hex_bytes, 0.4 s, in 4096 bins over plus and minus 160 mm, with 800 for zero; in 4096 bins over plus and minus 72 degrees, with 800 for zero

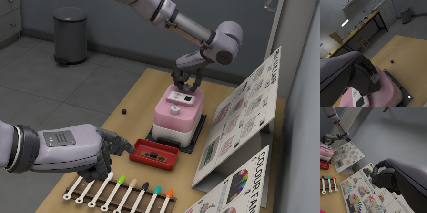R -52 467 527, 44 88 20, 79 -48 37, 0, tips 32 78 95, 26 110 122, 5 41 64, -11 37 59, -27 36 54. L 147 642 1159, 0 100 -1, 88 0 -48, 22, tips 15 -27 124, 22 -65 126, 5 -64 126, -11 -40 66, -27 -38 59. Base. Camera 759, 5 53 85, 100 -10 0

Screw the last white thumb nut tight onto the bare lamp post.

800800800800800800FFF800800800800800800800800800800800800800800800800800800802803A66F4E80C7117B87F28767D88008507D18028097CF8008007D3800800800
